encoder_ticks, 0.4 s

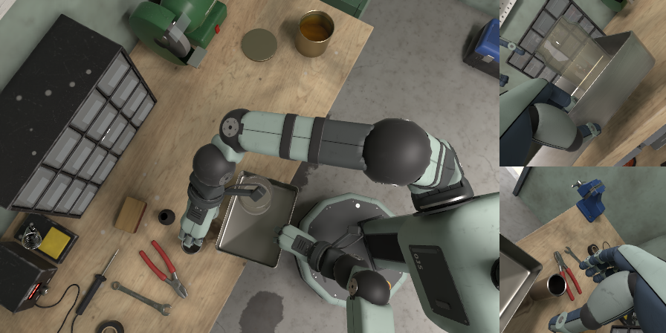R joints 148 2 -29 88 -57 -31 -25, 540 -237 238, -4 -2 -100, 70 71 -5, 68, tips 12 -1 105, 18 80 105, 3 79 105, -11 80 102. L joints 104 -2 88 115 64 38 -19, 376 -175 122, 16 -21 -96, -70 66 -26, 0, tips 14 -30 104, 18 -42 105, 6 -40 102, -11 -37 102. Torso joints 739. Camera 474 -184 965, -7 -19 -98, -96 27 2
3729,2071,1720,3046,1398,1690,1765,68,12,-1,105,18,80,105,3,79,105,-11,80,102,3232,2020,3046,3357,2774,2484,1829,0,14,-30,104,18,-42,105,6,-40,102,-11,-37,102,739

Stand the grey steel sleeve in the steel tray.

3574,2069,1786,2903,1470,1716,1818,68,12,-1,105,18,80,105,3,80,105,-11,80,102,3233,2021,3046,3361,2775,2489,1833,0,14,-56,92,16,-27,99,4,-32,97,-10,-34,100,739
